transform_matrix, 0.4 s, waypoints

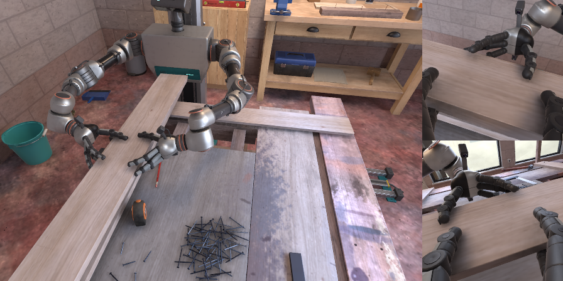R 803 -42 137, 20 96 -22, 97 -22 -10, 126, tips 0 -54 152, 23 63 151, 0 103 128, -23 63 150. L 802 54 135, 20 -96 -21, -97 -22 9, 126, tips 0 76 144, 23 -77 144, 0 -104 127, -23 -77 144. Base. Camera 1385 426 765, -73 -13 -67, -18 98 0
right matrix: 0.142 0.970 0.198 0.803 0.190 -0.223 0.956 -0.042 0.971 -0.098 -0.216 0.137; gripper: 0.126; thumb: 0.000 -0.054 0.152; index: 0.023 0.063 0.151; middle: 0.000 0.103 0.128; ring: -0.023 0.063 0.150
left matrix: 0.128 -0.972 0.197 0.802 -0.188 -0.219 -0.958 0.054 0.974 0.086 -0.210 0.135; gripper: 0.126; thumb: 0.000 0.076 0.144; index: 0.023 -0.077 0.144; middle: 0.000 -0.104 0.127; ring: -0.023 -0.077 0.144
base: 0.000 0.000 0.000

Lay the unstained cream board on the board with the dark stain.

right matrix: 0.077 0.989 0.127 0.793 0.209 -0.141 0.968 -0.027 0.975 -0.048 -0.217 0.147; gripper: 0.122; thumb: 0.000 -0.050 0.151; index: 0.023 0.062 0.151; middle: 0.000 0.080 0.142; ring: -0.023 0.061 0.151
left matrix: 0.055 -0.990 0.130 0.792 -0.202 -0.139 -0.969 0.041 0.978 0.027 -0.208 0.145; thumb: 0.000 0.074 0.144; index: 0.023 -0.077 0.143; middle: 0.000 -0.087 0.138; ring: -0.023 -0.078 0.143
base: 0.000 -0.038 0.004
